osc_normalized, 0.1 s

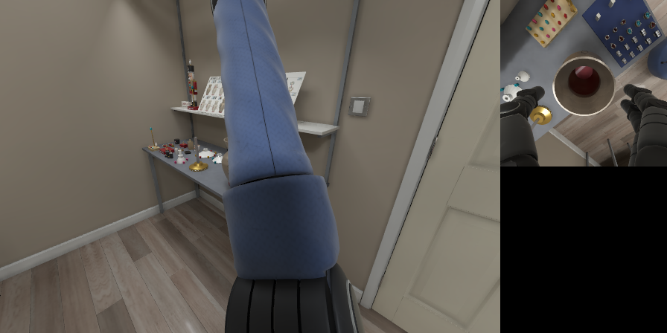R 463 -1034 1055, 0 0 -100, -31 95 0, 140, tips 0 -82 177, 15 81 178, -15 81 178. Base. Head -72 22. Camera 82 -97 1284, 28 -88 -39, -95 -31 0

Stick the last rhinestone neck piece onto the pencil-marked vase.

[-0.061, -0.004, 0.035, -0.012, -0.004, 0.069, -0.61, 0.000, 0.044, -0.001, 0.000, -0.054, 0.000, 0.000, -0.052, 0.001, 0.000, 0.000, 0.000, 0.000, 0.000]
